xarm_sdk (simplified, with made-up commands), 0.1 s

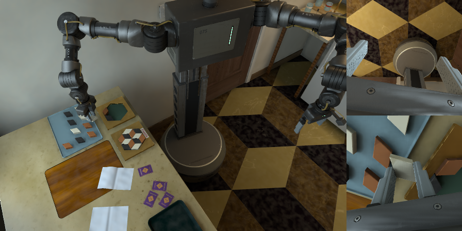R 45 -649 60, 0 -1 -100, -79 62 0, 29. L 571 272 206, 0 0 -100, 0 -100 0, 110. Base. Camera 947 -482 1108, -57 19 -80, 34 94 -2
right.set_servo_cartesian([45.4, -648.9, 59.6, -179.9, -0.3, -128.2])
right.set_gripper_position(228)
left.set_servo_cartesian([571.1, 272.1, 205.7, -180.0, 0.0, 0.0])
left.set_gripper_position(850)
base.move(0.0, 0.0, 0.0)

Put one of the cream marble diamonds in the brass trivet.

right.set_servo_cartesian([33.2, -599.7, 58.5, -180.1, 0.1, -119.7])
right.set_gripper_position(143)
left.set_servo_cartesian([571.4, 272.0, 205.4, -180.0, 0.0, 0.0])
base.move(0.2, 0.0, 0.0)
